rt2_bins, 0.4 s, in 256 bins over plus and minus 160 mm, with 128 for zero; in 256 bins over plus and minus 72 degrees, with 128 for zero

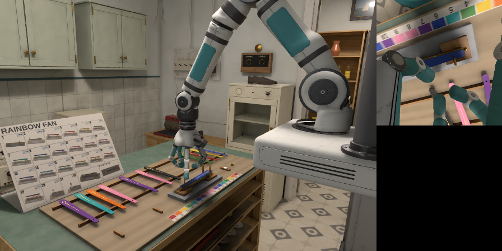R 483 42 114, -1 -3 -100, 96 28 -2, 30, tips 0 -23 133, 111 -36 131, 13 18 132, -13 19 133, -111 -36 131. Base. Camera -70 803 480, 58 -79 -21, -81 -59 2

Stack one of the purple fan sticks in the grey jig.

0 175 161 130 129 127 185 206 128 128 128 129 127 127 129 129 128 128 128 128 128 128 128 128 128 128
